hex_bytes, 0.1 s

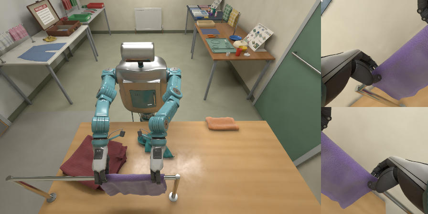R -239 652 222, 0 96 -26, 0 -26 -96, 18, tips 16 33 123, 21 65 125, 4 66 125. L -24 652 223, 1 96 -26, -1 26 96, 18, tips 15 -33 124, 22 -66 126, 4 -66 126. Base. Camera 1793, 0 72 70, 100 1 0

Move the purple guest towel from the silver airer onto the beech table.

7FD8027E8800800800FFF8028168037F87E78017FC7E9802800800800800800800FFF800800800800800800800800800800800800
